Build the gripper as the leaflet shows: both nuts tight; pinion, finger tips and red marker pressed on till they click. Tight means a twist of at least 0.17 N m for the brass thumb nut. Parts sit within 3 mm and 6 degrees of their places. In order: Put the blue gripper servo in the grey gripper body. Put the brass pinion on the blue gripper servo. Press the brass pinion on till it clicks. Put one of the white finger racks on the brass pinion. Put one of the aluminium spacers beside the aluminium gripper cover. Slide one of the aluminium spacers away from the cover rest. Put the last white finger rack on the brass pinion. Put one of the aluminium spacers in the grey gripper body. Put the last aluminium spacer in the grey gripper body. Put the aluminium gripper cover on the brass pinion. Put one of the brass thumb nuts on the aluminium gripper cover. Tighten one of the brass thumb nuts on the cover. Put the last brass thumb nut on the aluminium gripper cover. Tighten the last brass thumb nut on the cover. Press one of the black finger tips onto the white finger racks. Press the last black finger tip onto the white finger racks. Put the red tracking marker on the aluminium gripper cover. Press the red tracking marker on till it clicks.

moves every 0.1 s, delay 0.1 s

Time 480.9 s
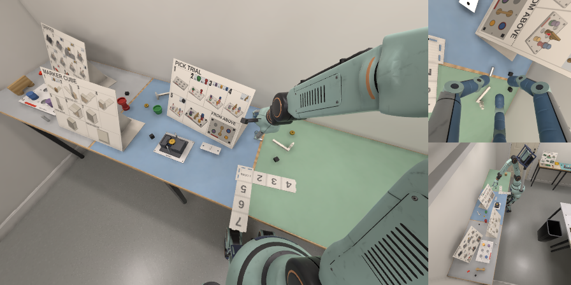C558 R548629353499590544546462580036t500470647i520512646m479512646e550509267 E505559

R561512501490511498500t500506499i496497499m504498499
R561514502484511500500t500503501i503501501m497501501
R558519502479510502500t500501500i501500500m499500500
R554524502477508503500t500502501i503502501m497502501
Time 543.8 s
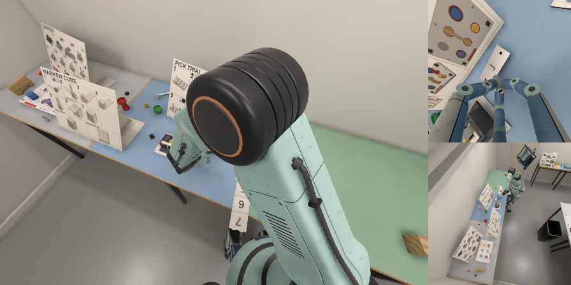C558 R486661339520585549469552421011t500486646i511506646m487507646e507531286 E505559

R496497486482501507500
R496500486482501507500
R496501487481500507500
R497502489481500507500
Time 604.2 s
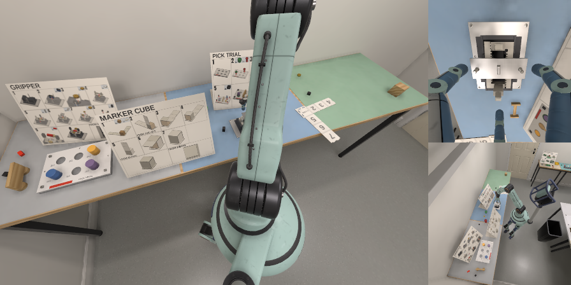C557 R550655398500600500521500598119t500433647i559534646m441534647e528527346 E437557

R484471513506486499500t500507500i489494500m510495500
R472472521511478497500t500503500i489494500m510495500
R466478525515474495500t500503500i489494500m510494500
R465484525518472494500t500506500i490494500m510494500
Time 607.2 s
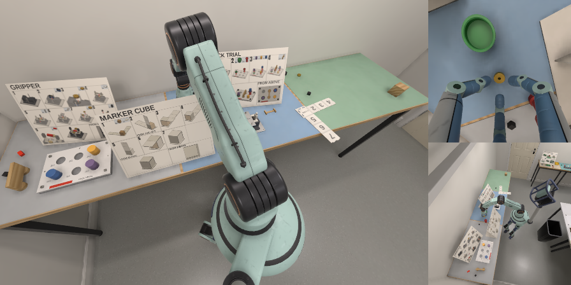C557 R460663418500600500437500422035t500474647i523513646m478513647e484546354 E437557

R501517500
R501519500
R500515500
R500509500
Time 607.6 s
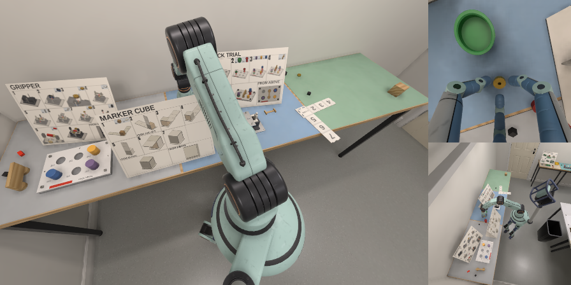C557 R461668418500600500437500422035t500474647i523513646m478513647e483549356 E437557

R500503500
hold
hold
R500499500t500505500i496498500m504497500
hold
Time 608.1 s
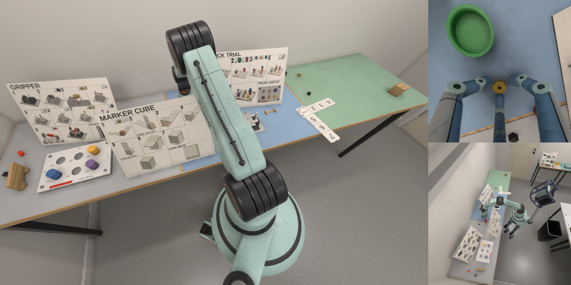C557 R461671418500600500437500422035t500474647i523513646m478513647e483551356 E437557

R500499500t500505500m504497500
Rt500505500i496498500m505497500
Ri496498500
Ri496498500
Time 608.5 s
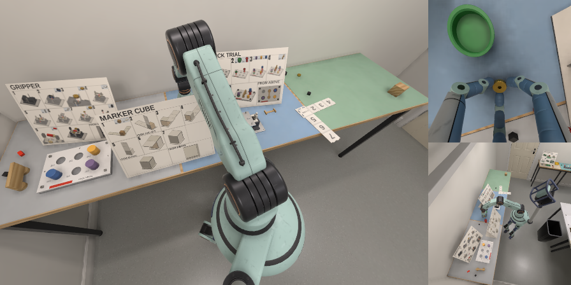C557 R461670418500600500437500422025t500480647i519511646m482510647e483551356 E437557

Rt500503499i498498499m503498498
Rt500506497i494496497m507496496
R500498500i494496496m508496496
R500486500t500506497i493496496
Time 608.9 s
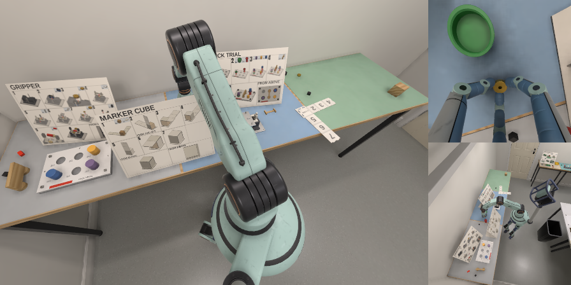C557 R461670418500600500437500422021t500482647i517510646m485509646e483551356 E437557

R502472502502500501500
R509459506508499503500
R518452511515499506500
R526454514521499507500
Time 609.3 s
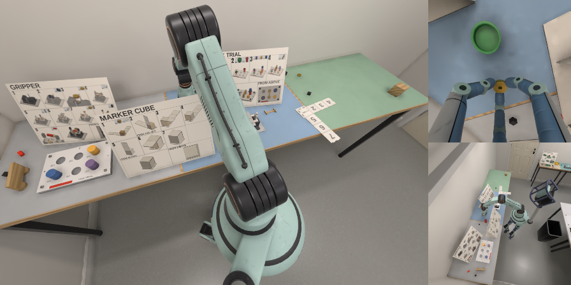C557 R463657420496600509438504422020t500483646i517510646m485509646e486543352 E437557

R532461515523499507500
R541467515523499504500
R550472514520499501500
R557478509513499497500
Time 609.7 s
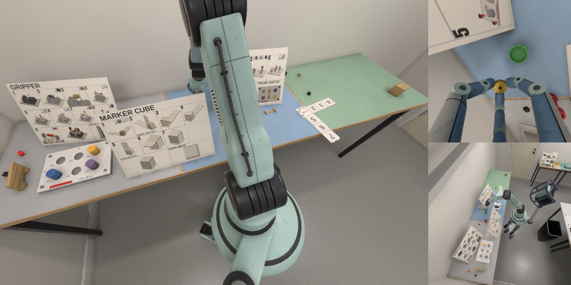C557 R478640427488591540438525425020t500483646i517510646m485509646e496526340 E437557

R561484502506499494500
R560490493501499493500
R560495485497500493500
R558501479490499493500
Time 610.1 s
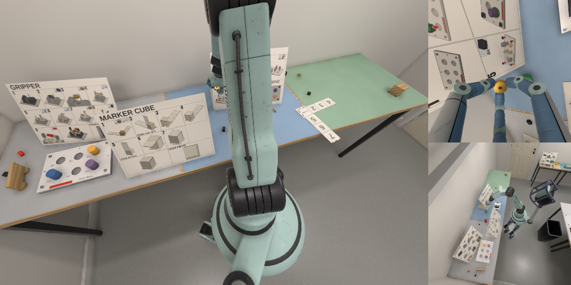C557 R505634426494588547441535427020t500483646i517510646m485509646e506519335 E437557

R555505475482499494500
R551509473476499495500
R546512472474498497500
R542520471476498498500
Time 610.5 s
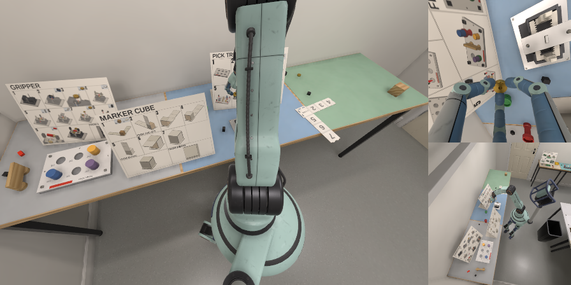C557 R528636415499597523445519419020t500483646i517510646m485509646e514518336 E437557

R536526473481499499500
R523528482489500500500
R510526492495500500500
R502516497i493496497m507495497
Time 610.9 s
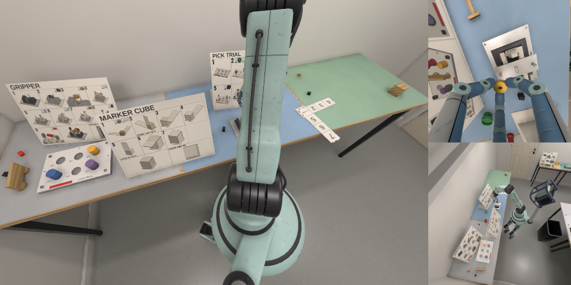C557 R540647405499600500446500416020t500483646i517510646m485509646e521524344 E437557

hold
hold
hold
hold
hold
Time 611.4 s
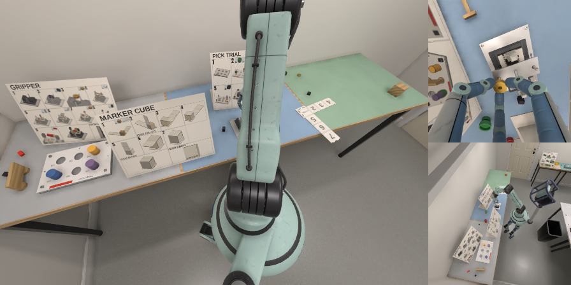C557 R541650405500600499446499416020t500483646i517510646m485508646e522526346 E437557

hold
R500502501501500500500
R500503501
R500504500
R500505500
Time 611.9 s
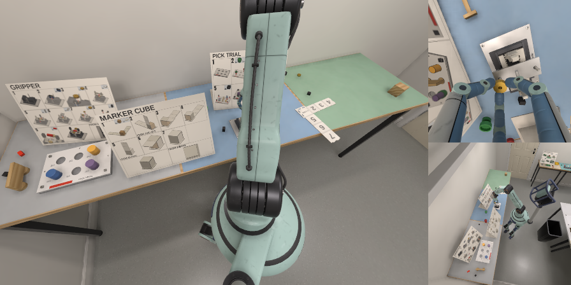C557 R541651405500600500446500416020t500483646i517510646m485508646e522526346 E437557

R500506500
R500505500
R500506500
R500507500
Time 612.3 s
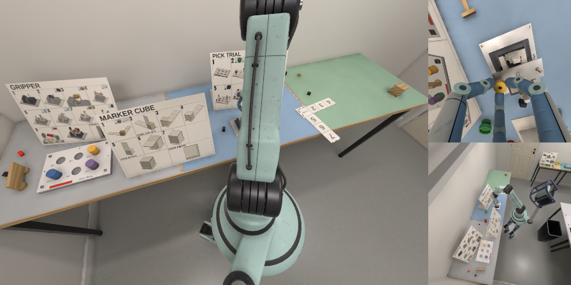C557 R541653405500600500446500416020t500483646i517510646m485508646e522528348 E437557

R500505500
R500502500
hold
hold
R500500500500525499500
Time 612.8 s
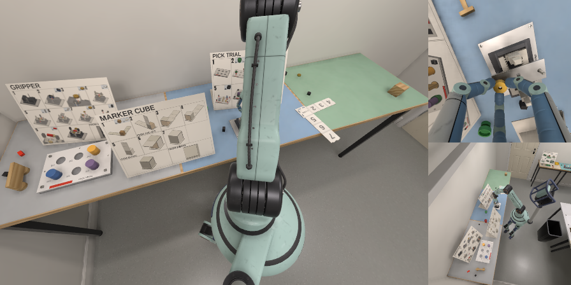C557 R540655405500600500446500416020t500483646i517510646m484509647e523529349 E437557

R500500500500550499500
R500500500500559500500
R500500500500559500500
R500500499500560500500
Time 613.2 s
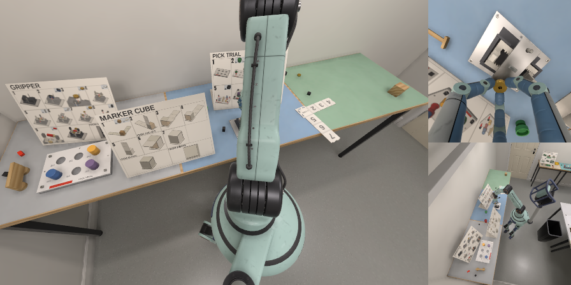C557 R540655405500600501405500469020t500482646i517510646m485509646e522528349 E437557

R500500500500561500500
R500500500500560500500
R500500500500559500500
R499500500500560501500
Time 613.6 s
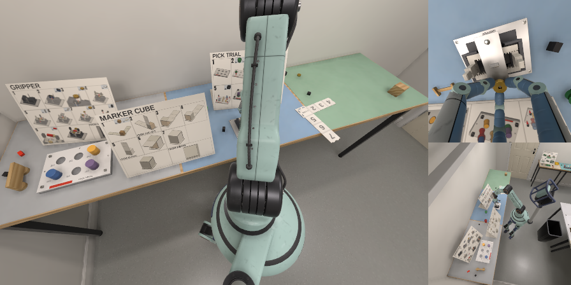C557 R541655405501600501417500555020t500482646i517509646m485509646e522528349 E437557

R499500500500560501500
R500500500499561500500
R499500500499560500500
R499500500500560500500
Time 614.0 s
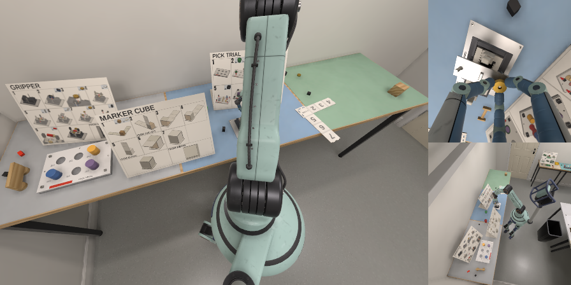C557 R541655405500600500491500600020t500482646i517509646m485508646e522529349 E437557

R499500500500560500500
R499500501500560500500
R500500501500560500500
R500500501500560500500
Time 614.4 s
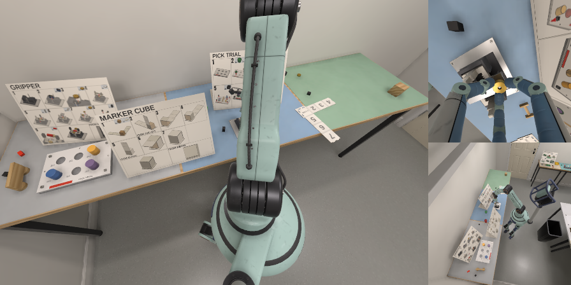C557 R540655405500600500573500569020t500482646i516509646m484508647e522529349 E437557

R500500501500559500500
R500500501500560500500
R500500501500560499500
R500501501500561499500
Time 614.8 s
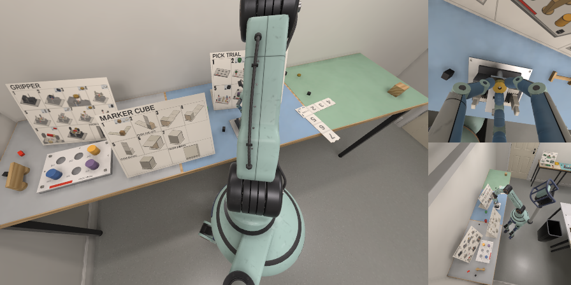C557 R540655405500600500599500487020t500482646i516509646m484508647e523529349 E437557

R500500501501561500500
R500500501501559500500
R500501501500559500500
R500501501499560500500
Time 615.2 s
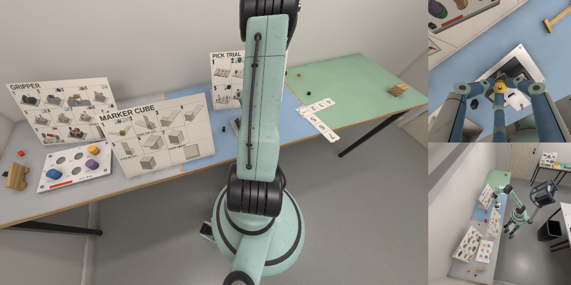C557 R540655405500600501551501414020t500482646i516510646m484509647e522528349 E437557

R501500501499556500500
R501500500500535499500m507494496
R500500500500513499500
R500500500500502500500
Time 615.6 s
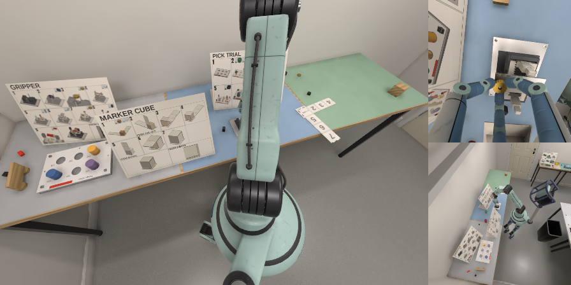C557 R540655405500600500489500401020t500482646i516510646m484508647e523529349 E437557

hold
hold
R501500500500495500500t500504498i495497498m506496497
R501499500500488500500t500501499i498499499m502499499
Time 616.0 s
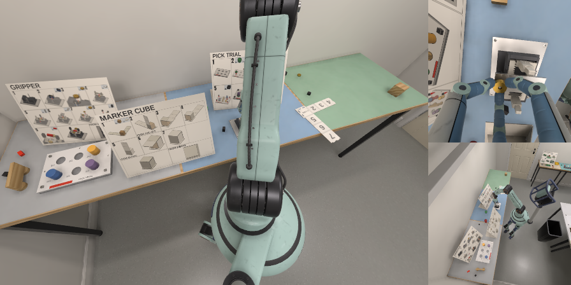C557 R540655405500600500489500401020t500482646i517510646m484508646e522529349 E437557

R500498500500473500500t500499500i501500500m499501500
R500496500501459500500t500497500i503501500m498502500
R500495500501448500500i503501500
R500496500500443500500
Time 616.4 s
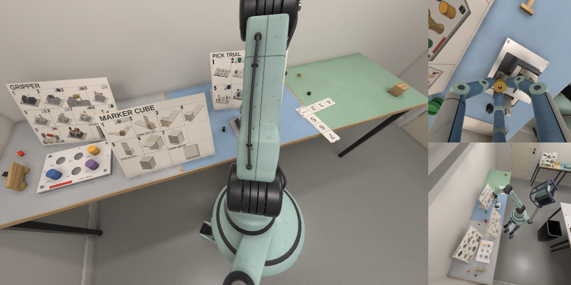C557 R540654405500600501535501406025t500480646i518511646m482509647e522528348 E437557

R500498500500440500500t500499500i500499500m499501500
R500500500500440500500t500499500i500500501m499501500
R500500500500440500500m499501500
R500500500500440500500t500499500m499501500
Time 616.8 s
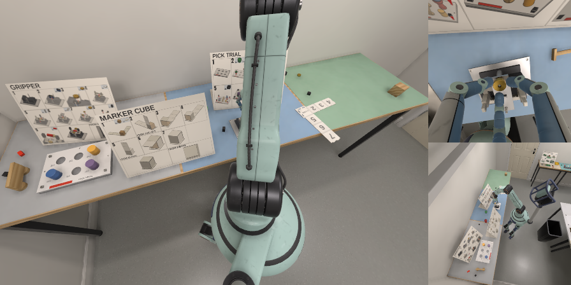C557 R540653405500600500595500469027t500478646i519511646m481510647e522528348 E437557

R500500500500441500500
R500500500500440500500
R500500500500440500500
R500500500500440500500
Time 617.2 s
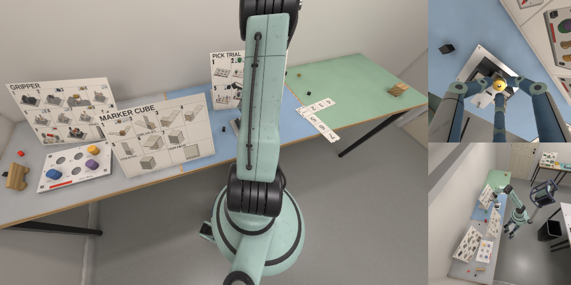C557 R540653405500600500584499555029t500478646i519511647m480511647e522528348 E437557

R500500500500440500500
R500500500500440500500
R500500500500440500500
R500500500500440500500
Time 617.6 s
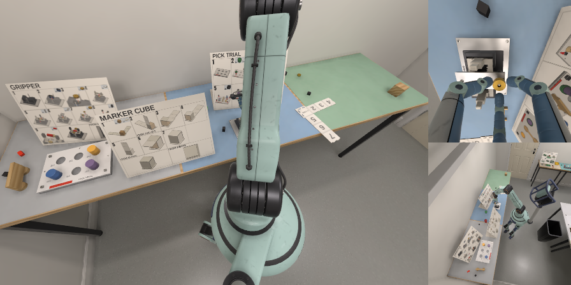C557 R540653405500600501510499600029t500478646i519511647m480511647e522528348 E437557

R500500500500440500500
R500500500500440500500
R500500500500440500500
R500500500500440500500
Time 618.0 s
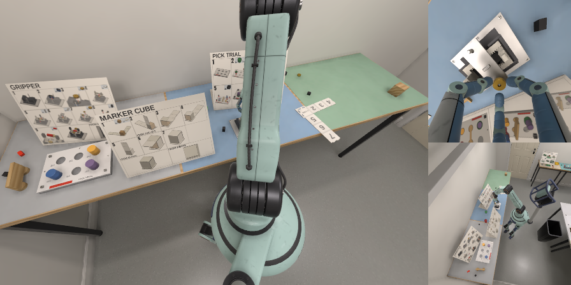C557 R540653405500600501428499569029t500478646i519511647m480511647e522528348 E437557

R500500500500441500500
R500500500500440500500
R500502500500440500500
R500503500500440500500
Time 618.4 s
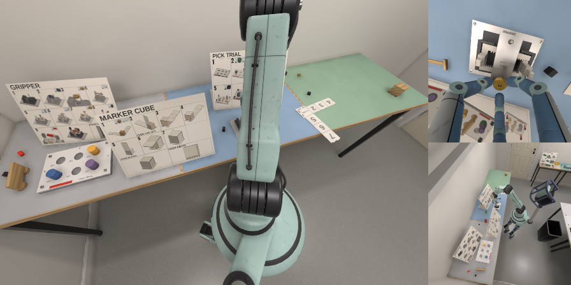C557 R540653405500600500401500487029t500478646i519511647m480511647e522528348 E437557

R500505500500440500500
R500505500501444500500
R500503500501465500500
hold
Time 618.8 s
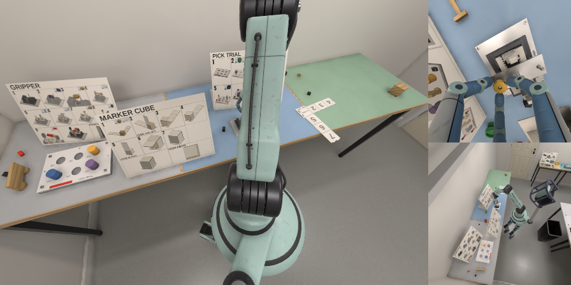C557 R540655405500600500443500418029t500478646i519511647m480511647e522529349 E437557

hold
R500500500500500500500
hold
Rt500504500i495497500m505498500
hold
Rt500504501i496498500m504498500
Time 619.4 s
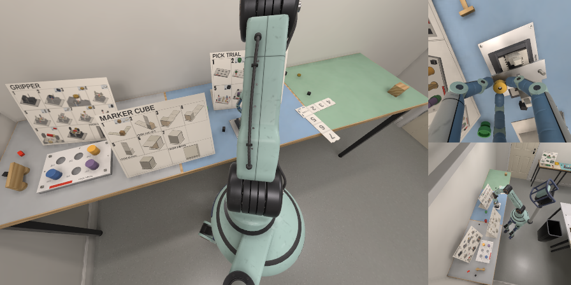C557 R540655405500600501446500416025t500480646i518510647m482510647e522529349 E437557

Rt500501499i497498498m502498498
Rt500504498i492495496m507496496
Rt500505496i490494494m509495495
R500500500500504500500t500506497
R500499500500525500500t500506497i489494494m510495495
R500499500499547499500
